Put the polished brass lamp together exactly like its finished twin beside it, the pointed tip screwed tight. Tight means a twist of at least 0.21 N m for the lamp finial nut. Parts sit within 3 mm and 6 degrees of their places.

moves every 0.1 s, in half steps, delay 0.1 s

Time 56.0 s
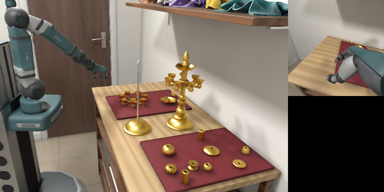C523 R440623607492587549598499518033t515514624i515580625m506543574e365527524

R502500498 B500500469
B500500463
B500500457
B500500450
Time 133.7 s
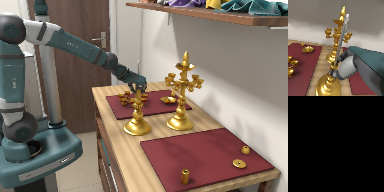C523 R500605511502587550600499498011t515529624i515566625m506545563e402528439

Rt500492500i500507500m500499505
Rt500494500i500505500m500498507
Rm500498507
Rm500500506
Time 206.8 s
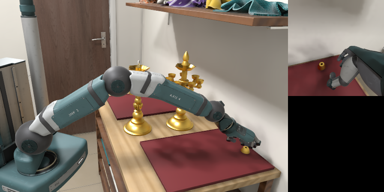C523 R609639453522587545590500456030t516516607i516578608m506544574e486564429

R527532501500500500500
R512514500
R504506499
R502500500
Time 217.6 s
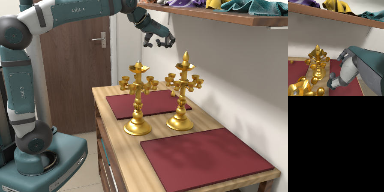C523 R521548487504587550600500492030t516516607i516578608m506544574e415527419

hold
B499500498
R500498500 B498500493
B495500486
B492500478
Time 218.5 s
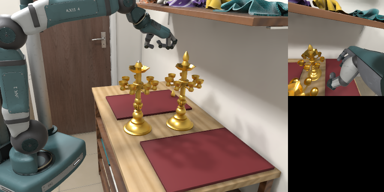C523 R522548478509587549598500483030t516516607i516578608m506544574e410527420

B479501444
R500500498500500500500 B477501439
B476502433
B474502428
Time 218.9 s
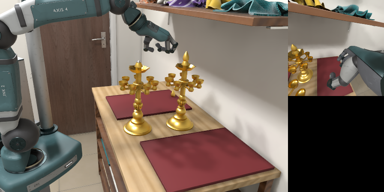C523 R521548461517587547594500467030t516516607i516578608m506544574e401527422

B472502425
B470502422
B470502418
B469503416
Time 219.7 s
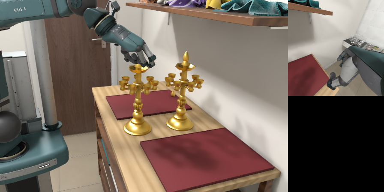C523 R504548416536587534568500427030t516516607i516578608m506544574e379527437

B470503419
B470503421
B471502424
B473502428
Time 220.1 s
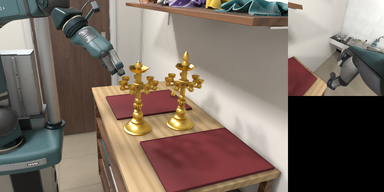C523 R487548397544587524548500412030t516516607i516578608m506544574e371527448

B475502431
B476502434
B478502441
B480502447
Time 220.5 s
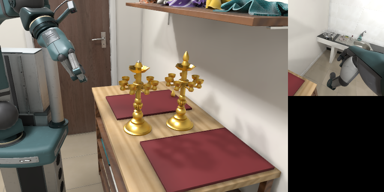C523 R469548385548587515529500404030t516516607i516578608m506544574e367527459

R500500500 B483502453
B485501459
B488501466
B490501473
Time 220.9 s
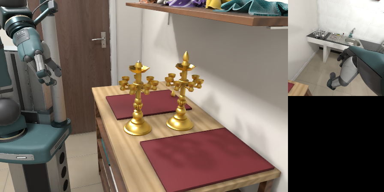C523 R456548380549587508515500401030t516516607i516578608m506544574e365527467

B493501479
R500500500 B496501487
R502500500
B498501503
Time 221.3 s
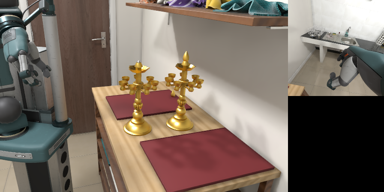C523 R450548378550587505509500400030t516516607i516578608m506544574e365527471

B494501512
B489501524
R501498504 B485500536
B482500547
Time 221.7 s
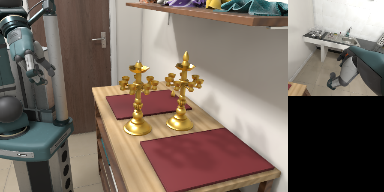C523 R454548382550587506512500401030t516516607i516578608m506544574e365527473

R500500502 B479500555
R500500502 B475499564
B472499573
B470498580
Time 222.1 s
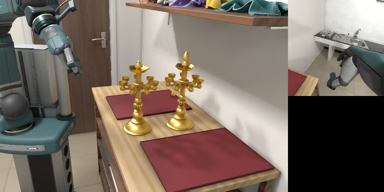C523 R468548403548587513525500403030t516516607i516578608m506544574e368527481

B468498585
R500500500 B466497589
B464497591
B464496592
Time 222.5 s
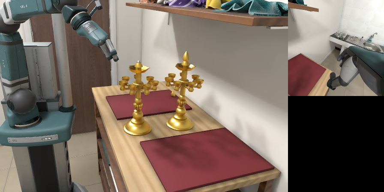C523 R485548441544587523546500411030t516516607i516578608m506544574e370527494

B464496591
B465496588
B465496584
B466496581
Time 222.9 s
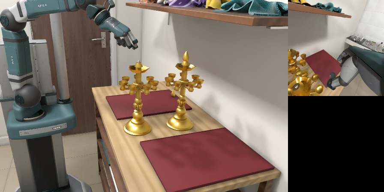C523 R493549487537587534567500426030t516516607i516578608m506544574e369527510

B468496575
B471497568
B474497559
B477497552
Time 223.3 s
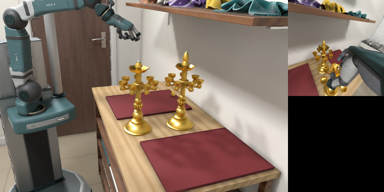C523 R491548524530587540580500441030t516516607i516578608m506544574e364527522

B481498544
R500500498 B484498534
B488498526
B492498517
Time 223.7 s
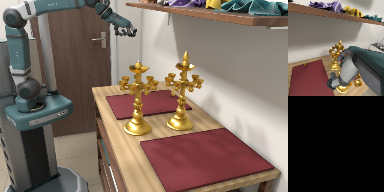C523 R484548553523587545589500454030t516516607i516578608m506544574e360527530

R502500498 B497498508
B501498507
B506499518
B511499535
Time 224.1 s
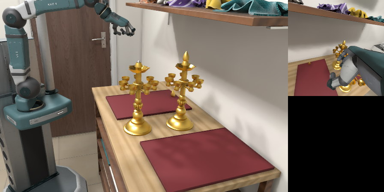C523 R482548558521587545590500457030t516516607i516578608m506544574e359527532

R500500502 B516499550
B519500562
B521500573
R498500502 B523501580
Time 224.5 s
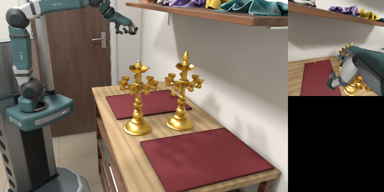C523 R484548570516587547595500468030t516516607i516578608m506544574e365527529

B525501583
B525501583
B523501579
B521501573
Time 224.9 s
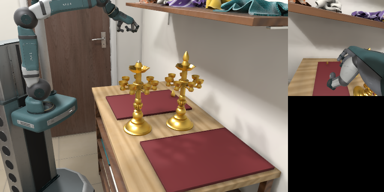C523 R483548592505587550599500489030t516516607i516578608m506544574e375527527

B518501562
B514500548
B509500532
R500498498 B504500516
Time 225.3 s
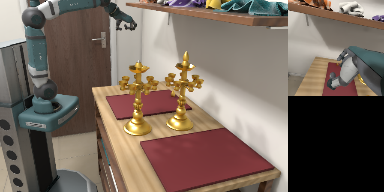C523 R479549610497587550600500506030t516516607i516578608m506544574e383527527

hold
hold
hold
hold
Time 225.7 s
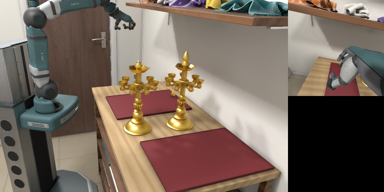C523 R477548613495587550600500509030t516516607i516578608m506544574e384527527

R500500500
hold
hold
hold
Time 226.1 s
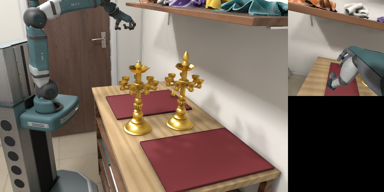C523 R477548612496587550600500509030t516516607i516578608m506544574e384527527

Ri500500501m500500501
Rt501496507i500506509m500500510
Rt503488515i501516516m498512533
Rt499479515i503520514m498534545
Rt497478508i505518506m498554537
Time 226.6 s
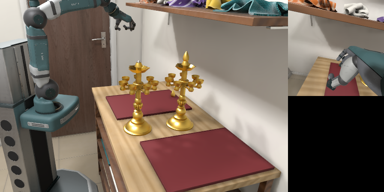C523 R477548612496587550600500508040t517511615i516587619m506544589e384527527

Rt498485502m500548518
Rt500493499i502504499m500530503
Rt500497499m500513499
hold
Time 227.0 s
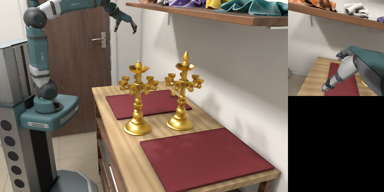C523 R477548612496587550600500508096t515489623i521605624m504598626e384527527

Rt500499500
Rt500504501i501500500m500497500
R508508498t500517502i501491500m500487501
R520522498496500499500t500516501m500487500
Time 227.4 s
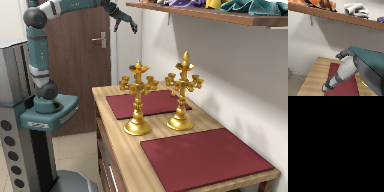C523 R477548612496587550600500508096t515489623i521601626m504605625e384527527

R538540499491498498500t500512500i500492499m500488500
R557558499489496496500t500510500i500492499m500488500
R567570497489496494500t500513500i500490500m500488500
R572576494489496494500t500512500i500489500m500488500
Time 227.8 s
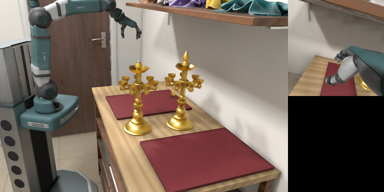C523 R487558612497590544599499510063t515508625i521587625m504586626e388527530

R574578494487496494500t500499500i500497500m500499500
R576578493487494494500t500503500i500497500m500498500
R576578493487494494500i500495500m500496500
R574576494487494496500t500503500i500495500
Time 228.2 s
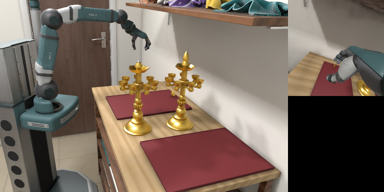C523 R500573611498593536599496514052t515514625i521581626m504581625e399529537

R574576494487494496500t500501500i500498500m500499500
R576578493487494496500t500506499i500496499m500498499
R574578494487492496500t500501500i500498500m500499500
R576578493487492496500t500504500i500496500m500497500
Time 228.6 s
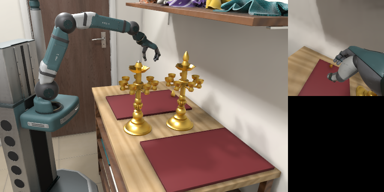C523 R518592609499597525598496520040t515520624i521574625m504576625e412533543

R574578494487492496500t500499500i500501500m500499500
R574576494487492496500
R574576494487490496500m500501500
R575578496487490496500
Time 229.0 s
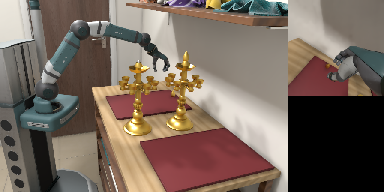C523 R532606608499599517597497525040t515520624i521574625m504574625e427542549

R574578494489490496500
R574578494489490496500
R570574494489490498500
R566570495489490498500
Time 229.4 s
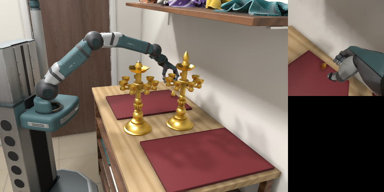C523 R550625607500600506594498534041t515519624i521575625m504575625e443555554

R554556495491492498500
R536538497495494497500
R518518498498498498500
R508506498
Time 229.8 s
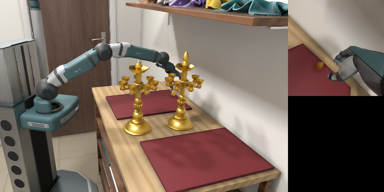C523 R560636606501600501592499539041t515519624i521575625m504575625e453570557

hold
R500500500
hold
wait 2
R493506514500496500500
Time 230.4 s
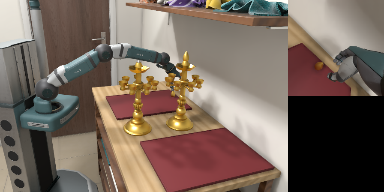C523 R560636606501600500592499539041t515519624i521575625m504575625e454571557

R487512529500494500500
R486516531500494500500
R489520525500496500500
R491526518
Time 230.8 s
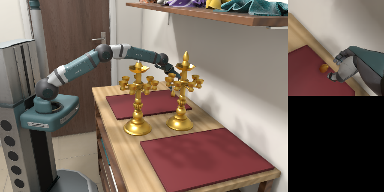C523 R558639611501600500591499542041t515519624i521575625m504575625e453572559

R493530514500498500500
R494532511
R496530509
R495530507500498500500
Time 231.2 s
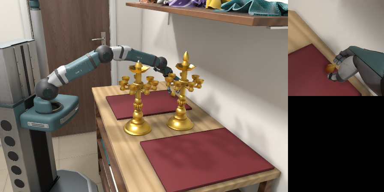C523 R557644614501600500590499543041t515519624i521575625m504575625e454573561

R497526507t500506500i500495500m500494500
R499516504t500512500i500489500m500488500
R498506502t500512500i500488500m500488500
Rt500511500i500488500m500488500
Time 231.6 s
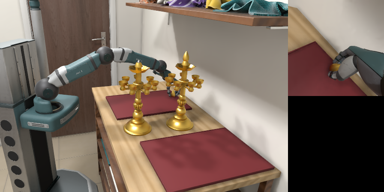C523 R556650615501600500590499544026t515526624i521567625m504567625e454575562

Rt500501499i500500499m500499499
Rt500508497i500498498m500499498
Rt501515495i499495497m500498497
Rt501515496i499493498m500496498
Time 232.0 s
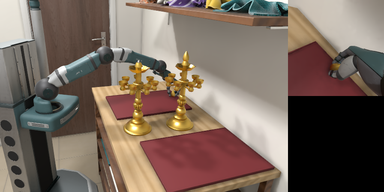C523 R556650615501600500590499544022t516528624i521565625m504566625e454575562

Rt500512497m501494498
Rt500508498i500494499
hold
Rt500509498m500495499
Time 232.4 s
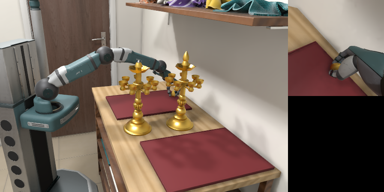C523 R556650615501600500590499544022t516529624i521565625m504566625e454575562

hold
hold
R499482496
R496466491
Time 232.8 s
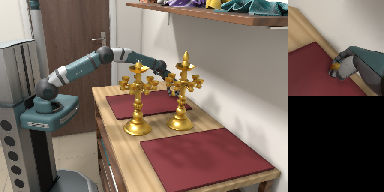C523 R556650615501600500590499544022t516528624i521564625m504565626e454575562

R489444474500504500500
R481432455500506500500t500511497m500495498
R475422438500506500500t500512497i499493498m500494498
R472420428500508500500t500514496
